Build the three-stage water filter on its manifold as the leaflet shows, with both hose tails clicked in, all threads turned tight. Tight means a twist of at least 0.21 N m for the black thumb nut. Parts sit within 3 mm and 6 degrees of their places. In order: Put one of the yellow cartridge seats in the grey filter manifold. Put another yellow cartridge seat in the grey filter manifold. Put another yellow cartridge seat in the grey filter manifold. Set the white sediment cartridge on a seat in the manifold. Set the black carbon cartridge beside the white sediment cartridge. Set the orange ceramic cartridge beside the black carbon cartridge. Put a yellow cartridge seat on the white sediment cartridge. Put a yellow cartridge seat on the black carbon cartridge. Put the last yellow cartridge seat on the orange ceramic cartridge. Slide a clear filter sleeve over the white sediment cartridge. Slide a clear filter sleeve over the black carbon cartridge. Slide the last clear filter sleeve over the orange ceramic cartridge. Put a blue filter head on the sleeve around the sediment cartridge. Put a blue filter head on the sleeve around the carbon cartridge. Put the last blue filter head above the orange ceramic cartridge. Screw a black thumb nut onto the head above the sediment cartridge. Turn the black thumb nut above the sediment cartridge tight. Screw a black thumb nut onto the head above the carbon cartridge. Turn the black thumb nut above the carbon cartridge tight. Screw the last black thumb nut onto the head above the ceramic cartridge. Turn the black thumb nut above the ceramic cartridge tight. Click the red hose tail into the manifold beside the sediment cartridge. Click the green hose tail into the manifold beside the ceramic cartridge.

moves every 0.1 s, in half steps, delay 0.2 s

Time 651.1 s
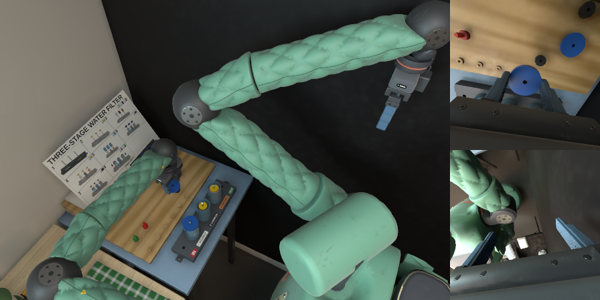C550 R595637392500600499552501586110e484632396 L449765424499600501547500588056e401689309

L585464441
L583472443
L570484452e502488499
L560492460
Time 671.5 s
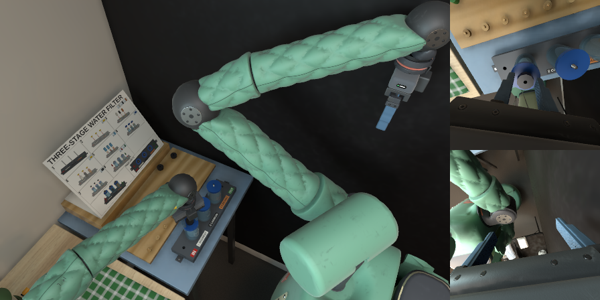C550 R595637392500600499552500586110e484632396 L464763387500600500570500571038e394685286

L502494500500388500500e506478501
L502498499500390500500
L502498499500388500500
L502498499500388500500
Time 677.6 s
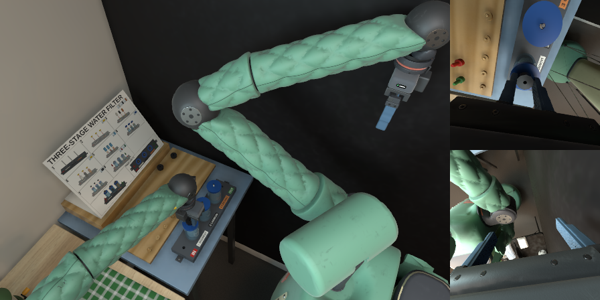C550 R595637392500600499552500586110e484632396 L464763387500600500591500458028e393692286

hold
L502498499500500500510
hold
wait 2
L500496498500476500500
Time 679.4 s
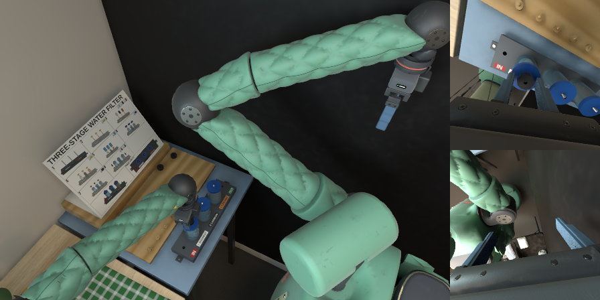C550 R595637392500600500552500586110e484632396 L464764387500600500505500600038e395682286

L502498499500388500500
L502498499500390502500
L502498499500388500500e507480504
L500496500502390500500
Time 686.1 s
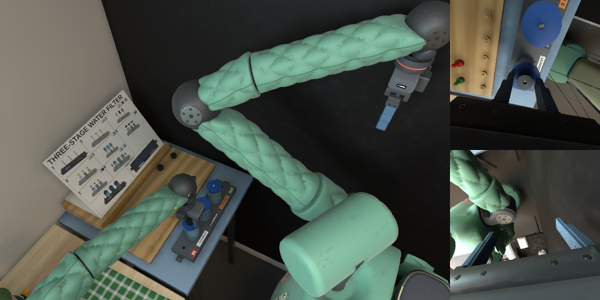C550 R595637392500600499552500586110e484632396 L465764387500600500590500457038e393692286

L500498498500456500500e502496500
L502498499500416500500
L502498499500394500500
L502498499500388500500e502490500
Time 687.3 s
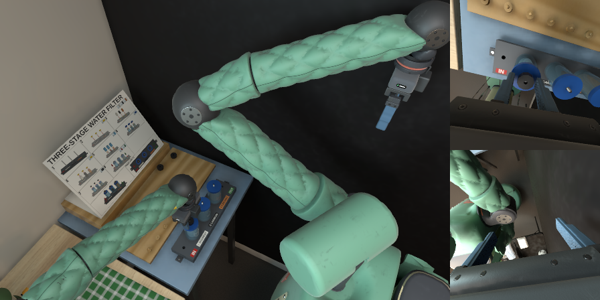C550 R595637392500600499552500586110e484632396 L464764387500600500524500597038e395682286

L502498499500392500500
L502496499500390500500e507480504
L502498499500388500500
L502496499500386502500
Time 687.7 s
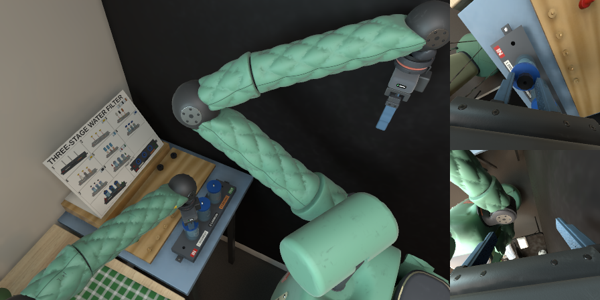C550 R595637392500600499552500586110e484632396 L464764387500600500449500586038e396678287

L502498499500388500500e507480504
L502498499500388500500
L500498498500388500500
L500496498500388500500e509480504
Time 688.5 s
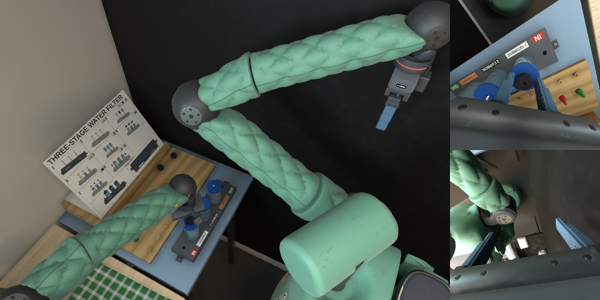C550 R595637392500600499552500586110e484632396 L464764387500600500414500449038e400667288

L502496499500388500500e513472505
L502498499500392500500
L502496500500390500500
L502498499500396500500e515472508
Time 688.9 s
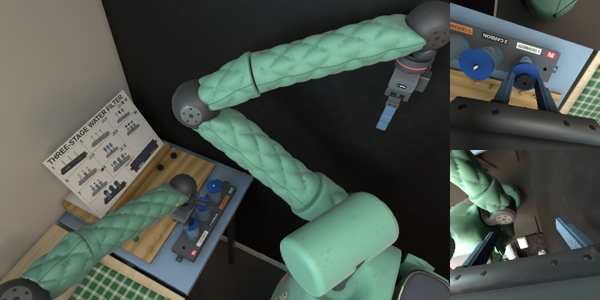C550 R595637392500600499552500586110e484632396 L464764387500600500476500403038e403660289

L500496498500432500500
hold
L502498499500494500500
hold
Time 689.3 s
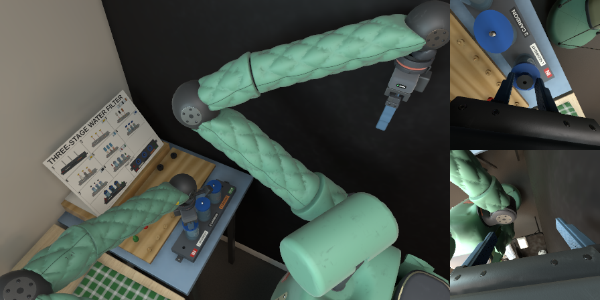C550 R595637392500600499552500586110e483632396 L464764387500600500534500406038e406655290

hold
L502496499500502500485
hold
hold
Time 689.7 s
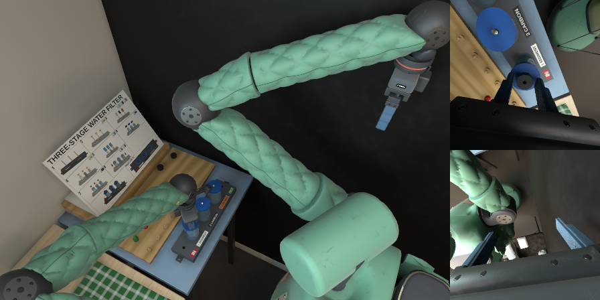C550 R595637392500600499552500586110e483632396 L464764387500600500535500406038e406655290

L500498498
hold
hold
hold
hold
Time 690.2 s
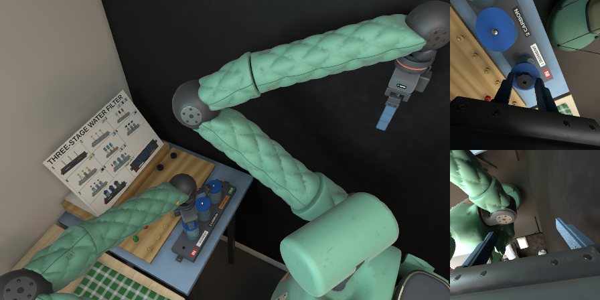C550 R595637392500600499552500586110e484632396 L464764387500600500534499406035e406655290

L502498499500506500500
L502498499500542500493
L502498499500584500504
L502498499502608500500e479544495
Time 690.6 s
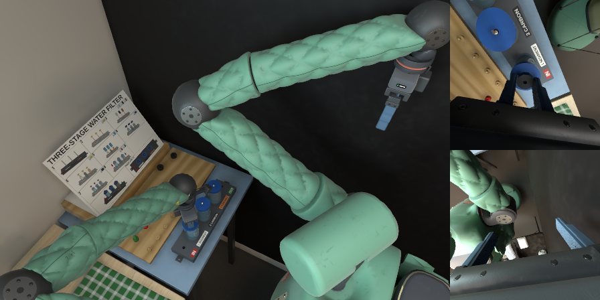C550 R595637392500600499552501586110e484632396 L464764387500600500530500405028e405656290

L502498499502610500500
L503498497500612500500
L503498497500610500500e481544495
L503498497500612500500
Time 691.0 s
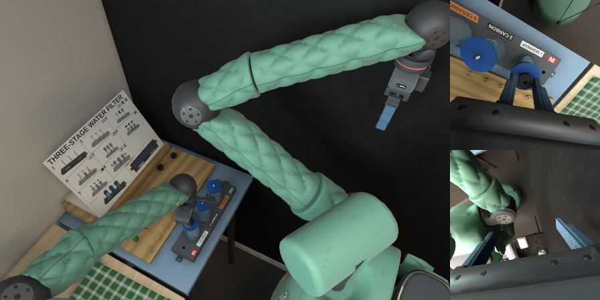C550 R595637392500600499552501586110e484632396 L464764387500600500459500409028e402663289

L503498497500610500500
L503498497500610500500e485540496
L503498497500610500500
L503498497500612500500e488536497
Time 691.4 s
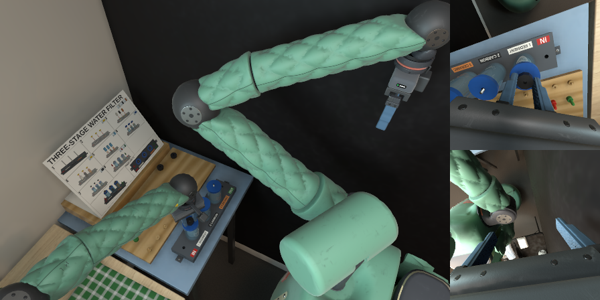C550 R595637392500600499552501586110e484632396 L464764387499600500406500465028e399670288

L503498497500610500500
L501498496498610500500
L501498496498612500500e488534497
L501498496500612500500
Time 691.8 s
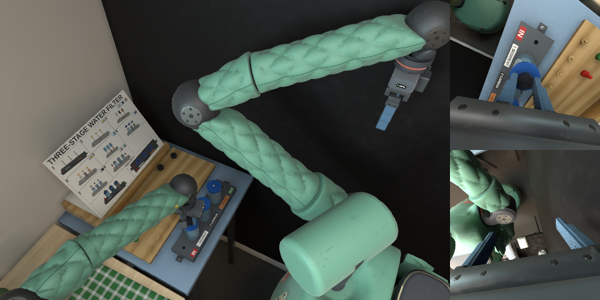C550 R595637392500600499552501586110e484632396 L464764387500600501409499541028e397676287

L501498496500610500500e491528496
L501498496500612500500
L500498498498612500500
L500498498498610500500e490532498
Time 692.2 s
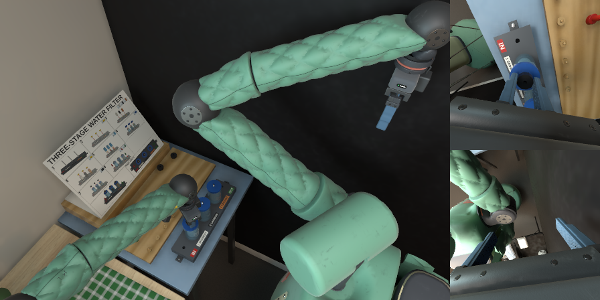C550 R595637392500600499552501586110e484632396 L465764387500600500465500594028e395680287

L500498498500612500500
L500498498500612500500e494524499
L500498498500612500500
L500498498500612500500
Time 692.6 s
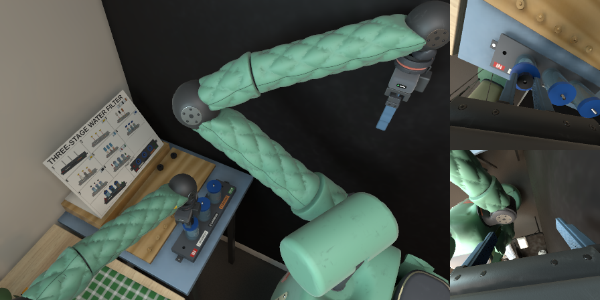C550 R595637392500600499552501586110e484632396 L465764387500600500542500591028e394685286

L500498498500612500500e494526499
L500498498500610500500
L500498498500610500500e496520499
L502498499500610500500
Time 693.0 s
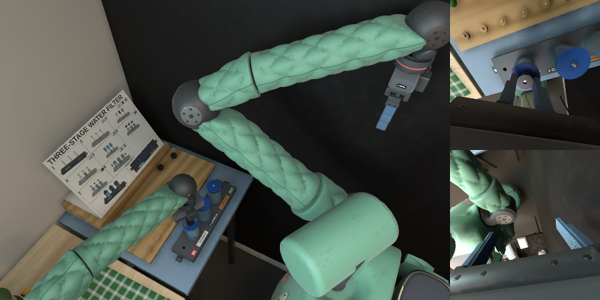C550 R595637392500600499552500586110e483632396 L464764387500600500594500534028e393689286

L502498499500604500500
L502498499500570500500
L502498499500528500500e500504500
hold
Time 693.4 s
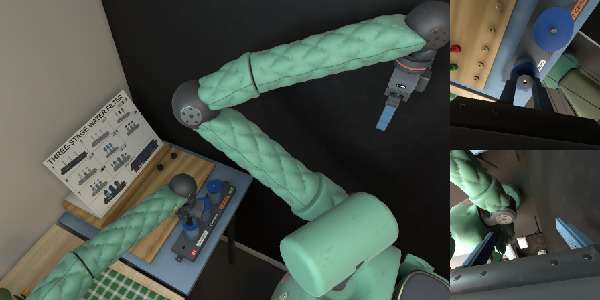C550 R595637392500600499552500586110e483632396 L464764387500600500592500462028e393692286

hold
L502498499500500500510
hold
hold
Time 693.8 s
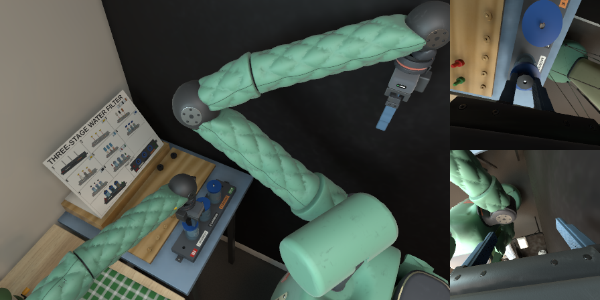C550 R595637392500600499552500586110e484632396 L464764387500600500591500457028e393691286

hold
L502498499500492500500
L502498499500456500500
L502498500502416500500
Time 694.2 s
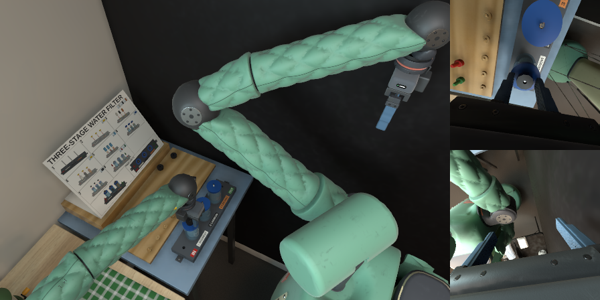C550 R595637392500600499552500586110e484633396 L464764387500600500591500459038e393691286

L500496500502394500500e504488501
L500496498500388500500
L502496499500390500500
L502498499500388500500e503490503
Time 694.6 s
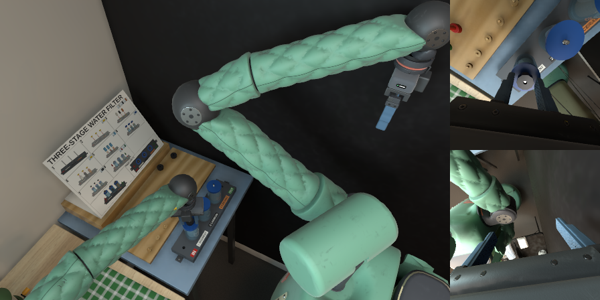C550 R595637392500600499552500586110e484632396 L464764387500600500597500524038e393689286

L502498499500388500500
L502498499500390500500
L502498499500390500500e502490500
L502496500500390500500
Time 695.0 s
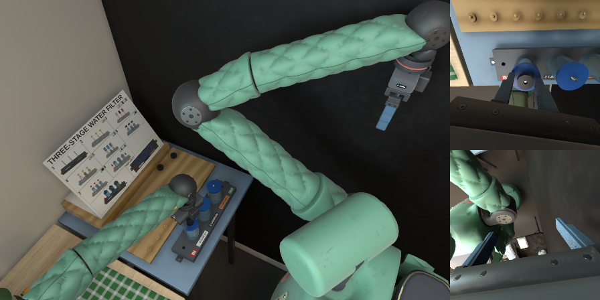C550 R595637392500600499552500586110e484632396 L464764387500600500551500586038e394686286

L502496500500390500500e504482501
L502498499500388500500
L502498499500390500500e506480501
L502498499500390500500
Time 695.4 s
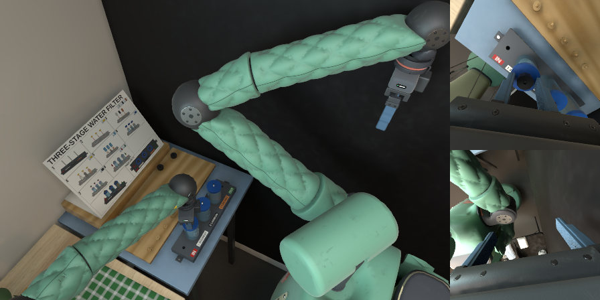C550 R595637392500600499552500586110e484632396 L464764387500600500476500597038e395681287

L502496499500386500500
L502496499500388500500
L502496499500390500500e506480501
L502498499500388500500
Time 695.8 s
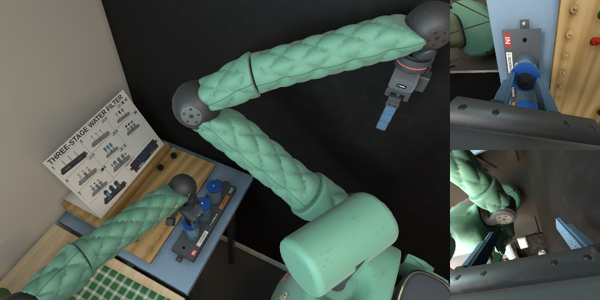C550 R595637392500600499552500586110e484632396 L464764387501600500415501552038e396677287

L502498499500390502500
L502498500500390502500e507478504
L500496500500388500500
L500498498500386500500
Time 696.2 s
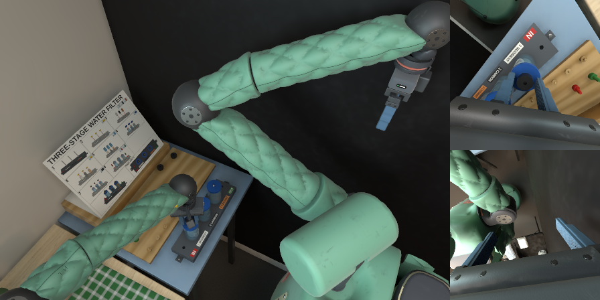C550 R595637392500600500552500586110e484632396 L465764387500600500403500477038e398671288

L502498499500388500500e511474505
L502498499500392500500
L502496499500390502500
L502498499500390502500
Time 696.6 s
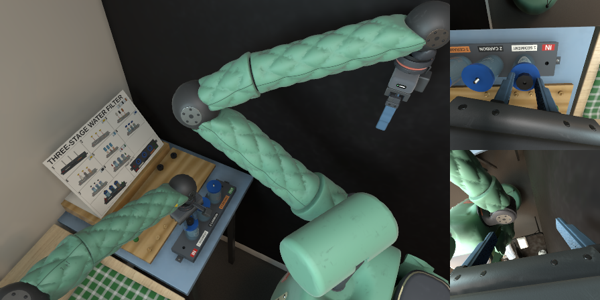C550 R595637392500600499552500586110e484632396 L464764387501600500449500414038e401664288

L502496500500390500500e515470508
L500496498500394500500
L500496498500432500500
L502498499500474500500
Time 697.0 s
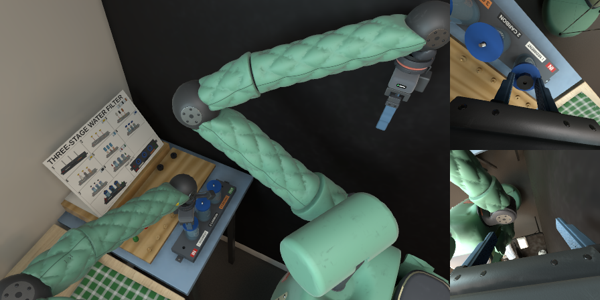C550 R595637392500600499552500586110e484632396 L464764387500600500523500403038e405657290

hold
hold
L502498499500500500462
hold
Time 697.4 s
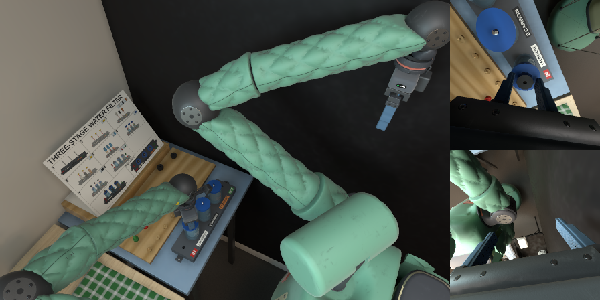C550 R595637392500600499552500586110e483632396 L464764387500600500534500406038e405656290

hold
hold
L502498499500508500500
L502498499502544500500
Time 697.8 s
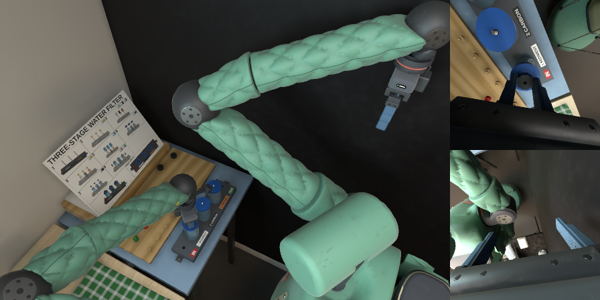C550 R595637392500600499552500586110e484632396 L464764387500600500534500406028e405656290

L502498499502584500500
L502498499502606500500e481542495
L502498499500612500500
L502498499500614500500
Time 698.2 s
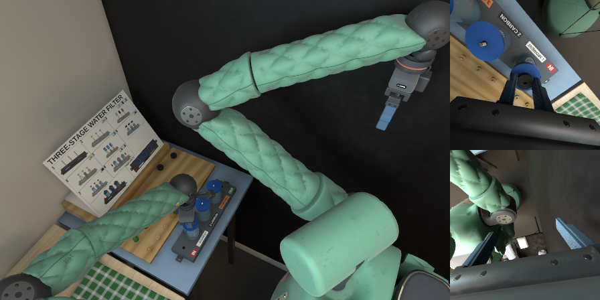C550 R595637392500600499552501586110e484632396 L464764387500600500487500401028e403661289

L502498499500610500500e481544495
L502498499500610500500
L502498499500612500500e483538494
L502498499500612500500
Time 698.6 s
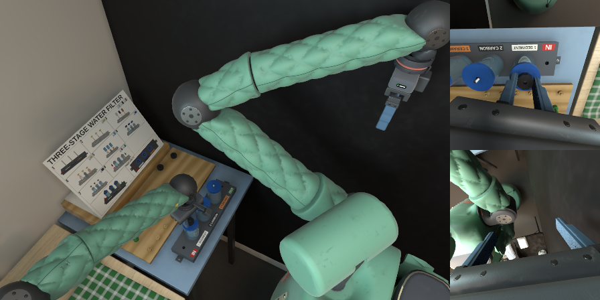C550 R595637392500600499552501586110e484632396 L464764387500600500420500440028e400668288

L502498499500612500500e486536497
L502498499500612500500
L502498499500612500500e488534497
L502498499500610500500
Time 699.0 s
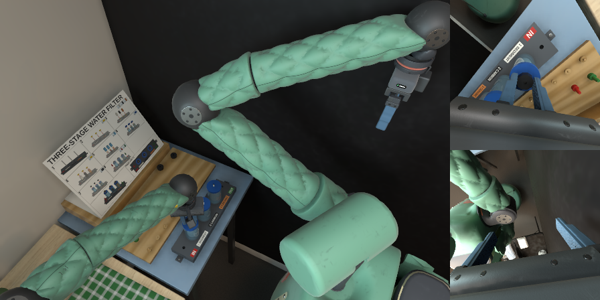C550 R595637392500600499552500586110e484632396 L464764387500600500401500515028e397674287

L502498499500612500500e490532498
L502498499500612500500
L502498499500614500500
L502498499500612500500e490532498
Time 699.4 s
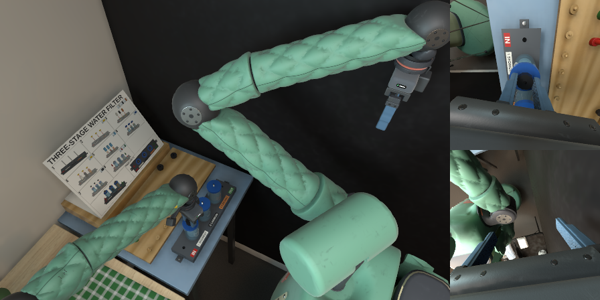C550 R595637392500600499552500586110e484632396 L464764387500600500440500580028e396679287

L502498499500610500500
L502498499500614500500e492528498
L502498499500610500500
L502498499500612500500e494524499
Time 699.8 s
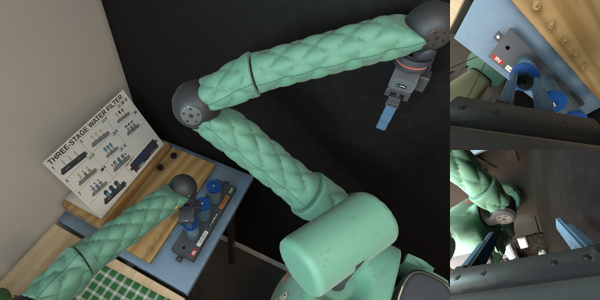C550 R595637392500600499552500586110e484632396 L464764387500600500514500599028e394684287

L502498499500614500500
L502498499500614500500
L500498498500608500500e496524499
L500498498500584500500
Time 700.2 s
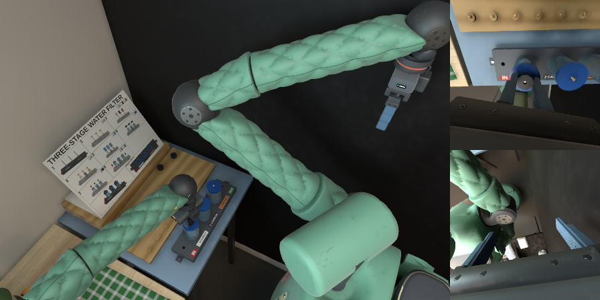C550 R595637392500600499552500586110e484632396 L464764387500600500581500559028e393688286

L502498499500560500500
L502498499500544500500
L502498499500538500500
L502498499500540500500
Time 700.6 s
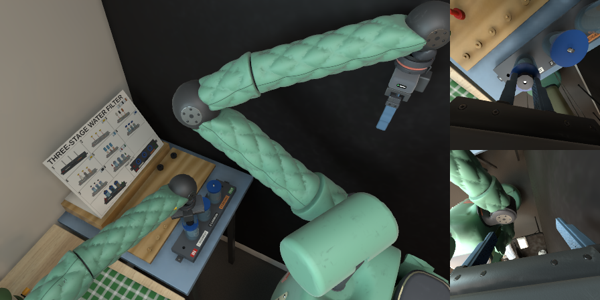C550 R595637392500600499552500586110e484632396 L464764387500600500599500516028e393690286

L502498499500538500500
L502498499500526500500
hold
hold
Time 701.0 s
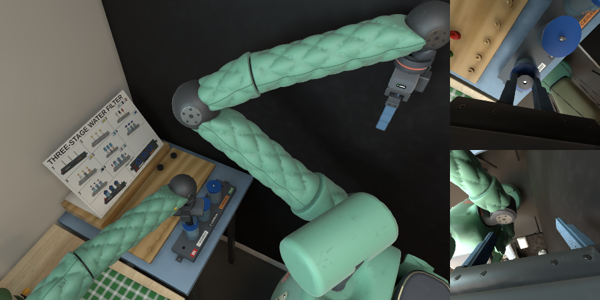C550 R595637392500600499552500586110e484632396 L464764387500600500600500493028e393692286

hold
hold
L502498499500502500510
hold
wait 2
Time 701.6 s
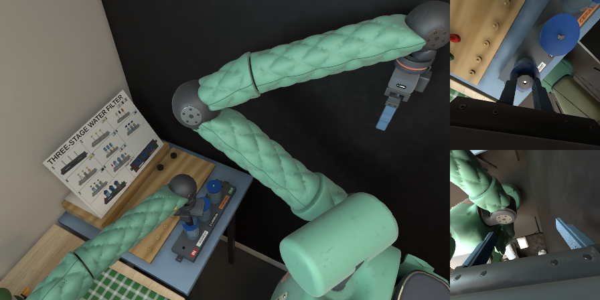C550 R595637392500600499552500586110e484632396 L464764387500600500600500492037e393692286

L500496498500480500500e502494500
L500496498500440500500
L502496499500410502500
L502498499500400500500e502492500
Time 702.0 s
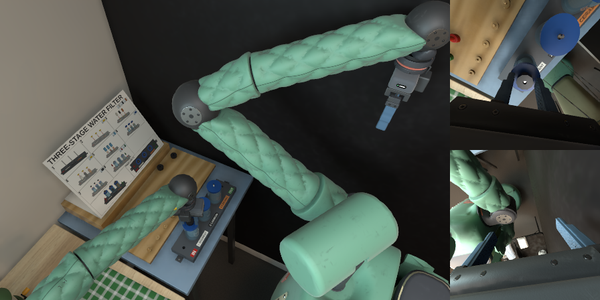C550 R595637392500600499552500586110e484632396 L464764387500600500600500501038e393690286

L501488502500416500500
L499470504500452500500
L497454520500476500500
L489446545500482500500
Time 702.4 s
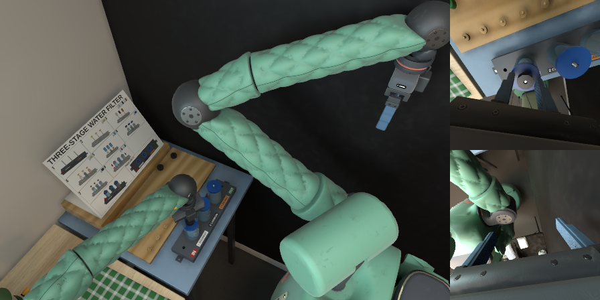C550 R595637392500600499552500586110e484632396 L464763387500600500581500559038e394686286

L481456576500480500500
L475474599500476500500e520494567
L471494612500474500500e523502578
L469510614500474500500
